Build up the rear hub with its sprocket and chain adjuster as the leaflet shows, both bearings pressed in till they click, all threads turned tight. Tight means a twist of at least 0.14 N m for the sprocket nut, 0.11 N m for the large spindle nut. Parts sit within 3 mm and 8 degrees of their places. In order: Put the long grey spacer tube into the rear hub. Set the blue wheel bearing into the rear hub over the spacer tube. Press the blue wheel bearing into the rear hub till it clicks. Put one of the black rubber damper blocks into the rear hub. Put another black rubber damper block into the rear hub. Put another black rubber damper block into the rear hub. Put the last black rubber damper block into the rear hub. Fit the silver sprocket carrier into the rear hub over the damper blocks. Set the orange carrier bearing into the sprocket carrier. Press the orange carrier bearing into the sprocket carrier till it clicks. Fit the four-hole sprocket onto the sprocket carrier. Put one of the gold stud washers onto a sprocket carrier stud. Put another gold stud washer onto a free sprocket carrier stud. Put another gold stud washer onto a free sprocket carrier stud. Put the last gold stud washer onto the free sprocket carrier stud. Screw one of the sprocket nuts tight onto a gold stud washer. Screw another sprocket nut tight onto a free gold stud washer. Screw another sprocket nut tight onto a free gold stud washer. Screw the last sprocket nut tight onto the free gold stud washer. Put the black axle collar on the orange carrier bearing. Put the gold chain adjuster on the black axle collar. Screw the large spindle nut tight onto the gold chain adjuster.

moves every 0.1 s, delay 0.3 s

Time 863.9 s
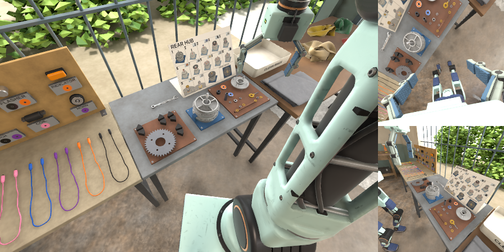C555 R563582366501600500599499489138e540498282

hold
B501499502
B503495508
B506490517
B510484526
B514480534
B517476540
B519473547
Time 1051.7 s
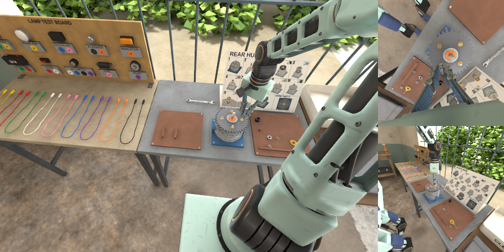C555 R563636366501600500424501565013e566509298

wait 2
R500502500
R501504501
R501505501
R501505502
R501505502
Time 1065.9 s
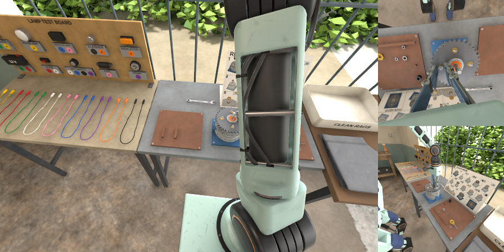C555 R564641367500600500401500483022e525514312

R501500501500440500500
R501499502500440500500
R501500502501440500500
R500500501501440500500
R499500501500440500500
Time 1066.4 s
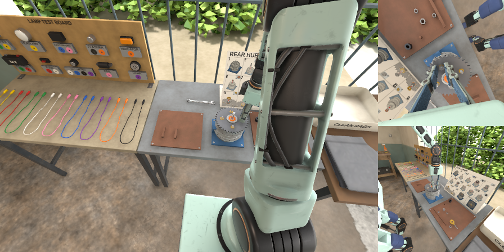C555 R564641367500600500484500401022e537510309

R499499501500440500500
R500500501500440500500
R499500500500441500500
R499500500500440500500
R499500500500440500500
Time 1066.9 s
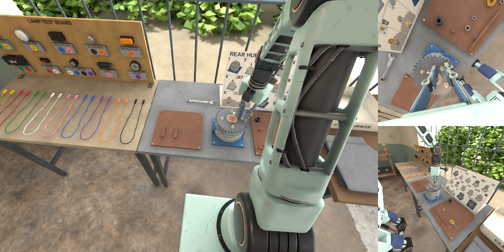C555 R564641368500600500582500442022e545509308

R499500500500440501500
R499500499500440501500
R499500499500440500500
R499500498501440500500
R499500498500440500500
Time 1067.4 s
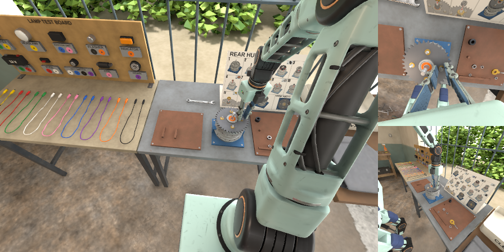C555 R563641368500600500588500548022e553509306

R500500498500440500500
R500500499500440500500
R500500498500440500500
R500500498500441500500
R501501498500440500500
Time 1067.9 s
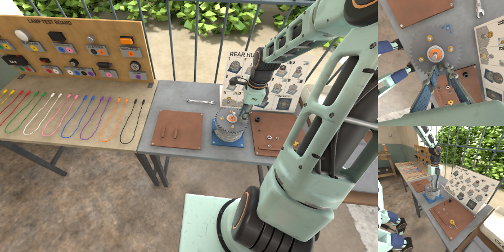C555 R563641367500600500494500600022e561510303

R502501498500439500500
R502501499500440500500
R501501500500445500500
R501501500500468500500
R500500500500489500500
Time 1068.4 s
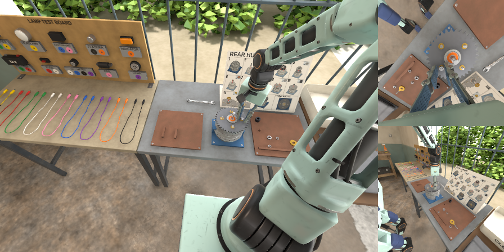C555 R563641366500600500407500538022e571512301

hold
hold
R501500500500501500488
hold
R500500500
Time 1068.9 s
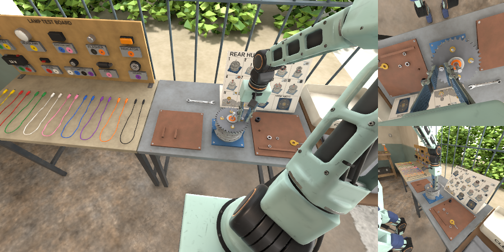C555 R563642366500600500400500510022e574513300

hold
R500500500500505500500
R500500500500527500500
R499500500500548500500
R499500501500558500500
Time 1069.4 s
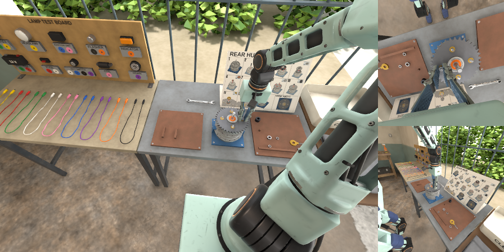C555 R563642366500600500401500511013e574513300

R499500501500559500500
R499500501500559500500
R499500501500559500500
R500500502500560500500
R500500501500559500500
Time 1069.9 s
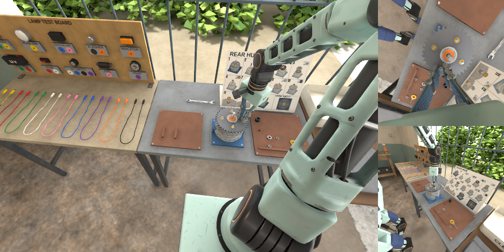C555 R563642366500600500449500586013e566511302

R500500501500559500500
R500500501500559500500
R500500501499559500500
R501500501499559500500
R501501501500559500500
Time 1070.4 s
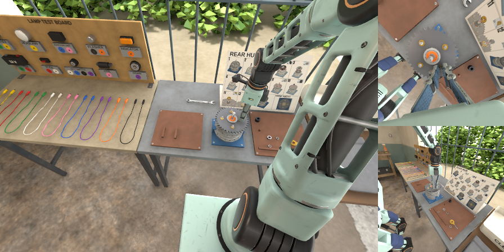C555 R563642367500600500554500584013e558509304

R501501500500559500500
R501501500500559500500
R500501500499560500500
R500501499499559500500
R500501499500559500500
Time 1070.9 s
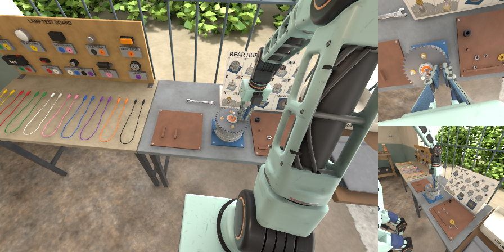C555 R564642368500600500599500490013e550509306

R500501499500559500500
R499501499499559500500
R499501499499559500500
R498501499500559500500
R498501499500560500500
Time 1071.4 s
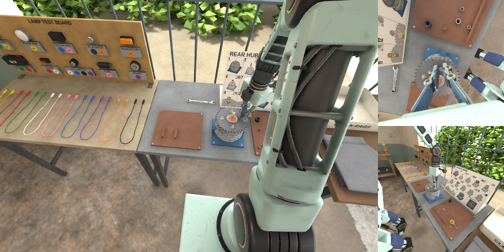C555 R565642367500600500524500403013e540510309

R498501499499559500500
R497502499499559500500
R497502499499553500500
R498501499500532500500
R498501500500511500500
